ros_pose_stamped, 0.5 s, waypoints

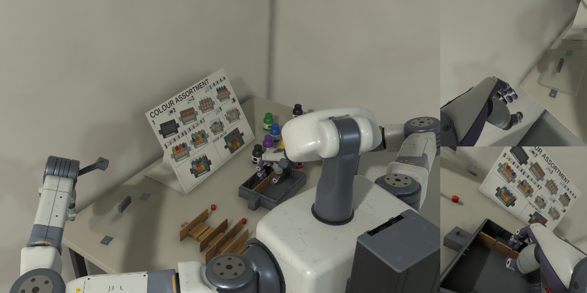R 593 -278 819, 14 5 -99, 95 27 15, 24, tips 15 27 124, 24 66 126, 7 66 126, -10 40 65, -22 39 60. L 615 370 972, 0 0 -100, -100 0 0, 30, tips 15 -24 124, 21 -69 126, 4 -69 125, -12 -70 122, -28 -72 109. Base. Camera -460 574 1833, 71 -45 -55, -54 -84 -2
right_pose: {position: {x: 0.5932, y: -0.2783, z: 0.8194}, orientation: {x: 0.601, y: 0.796, z: 0.065, w: 0.041}}
right_gripper: {position: 0.0239}
right_thumb: {thumb_x: 0.0151, thumb_y: 0.0274, thumb_z: 0.1241}
right_index: {index_x: 0.0242, index_y: 0.0662, index_z: 0.1256}
right_middle: {middle_x: 0.0066, middle_y: 0.0663, middle_z: 0.1256}
right_ring: {ring_x: -0.0097, ring_y: 0.0398, ring_z: 0.0654}
right_little: {little_x: -0.0216, little_y: 0.0389, little_z: 0.0595}
left_pose: {position: {x: 0.6155, y: 0.3698, z: 0.9716}, orientation: {x: 0.707, y: -0.707, z: 0.000, w: 0.000}}
left_gripper: {position: 0.0303}
left_thumb: {thumb_x: 0.0151, thumb_y: -0.0240, thumb_z: 0.1241}
left_index: {index_x: 0.0210, index_y: -0.0692, index_z: 0.1255}
left_middle: {middle_x: 0.0041, middle_y: -0.0694, middle_z: 0.1249}
left_ring: {ring_x: -0.0124, ring_y: -0.0696, ring_z: 0.1217}
left_little: {little_x: -0.0276, little_y: -0.0723, little_z: 0.1091}
base: {forward: 0.0000, left: 0.0000, turn_left: 0.000}

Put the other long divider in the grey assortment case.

right_pose: {position: {x: 0.5752, y: -0.2441, z: 0.8770}, orientation: {x: 0.601, y: 0.796, z: 0.065, w: 0.045}}
right_gripper: {position: 0.0236}
right_thumb: {thumb_x: 0.0151, thumb_y: 0.0267, thumb_z: 0.1243}
right_index: {index_x: 0.0234, index_y: 0.0671, index_z: 0.1248}
right_middle: {middle_x: 0.0065, middle_y: 0.0662, middle_z: 0.1257}
right_ring: {ring_x: -0.0097, ring_y: 0.0398, ring_z: 0.0656}
right_little: {little_x: -0.0211, little_y: 0.0391, little_z: 0.0591}
left_pose: {position: {x: 0.6156, y: 0.3698, z: 0.9713}, orientation: {x: 0.707, y: -0.707, z: 0.000, w: 0.001}}
left_thumb: {thumb_x: 0.0153, thumb_y: -0.0235, thumb_z: 0.1245}
left_index: {index_x: 0.0209, index_y: -0.0692, index_z: 0.1256}
left_middle: {middle_x: 0.0041, middle_y: -0.0689, middle_z: 0.1254}
left_ring: {ring_x: -0.0124, ring_y: -0.0702, ring_z: 0.1216}
left_little: {little_x: -0.0273, little_y: -0.0728, little_z: 0.1091}
base: {forward: 0.0002, left: -0.0007, turn_left: 0.000}
